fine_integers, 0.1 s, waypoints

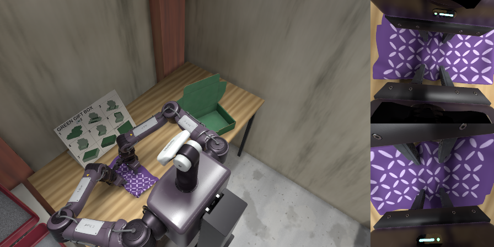R 489 -51 796, 0 0 -100, 100 2 0, 37. L 488 33 798, 1 -37 -93, -100 -3 0, 37. Base. Camera -177 302 2073, 40 -50 -77, -77 -64 1
48939,-5067,79564,-21972,-22440,-15,3686,48823,3265,79811,20404,-19856,3973,3693,0,0,0

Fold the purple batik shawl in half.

48899,-5119,79260,-21913,-22468,6,3172,48823,3265,79411,20331,-19852,3876,3178,-3,18,2
